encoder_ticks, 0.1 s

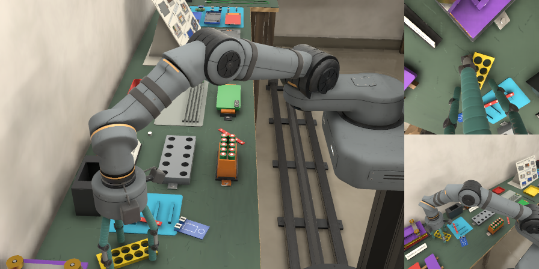R joints -4 -36 62 60 -19 69 -69, 591 321 18, -1 0 -100, 100 -2 -1, 87. Torso joints 722. Base. Camera 388 1011 762, 6 -84 -54, -100 -7 0
2004,1643,2750,2726,1834,2836,1265,87,722,0,0,2048

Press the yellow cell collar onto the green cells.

2005,1642,2756,2726,1836,2830,1267,55,722,0,0,2048
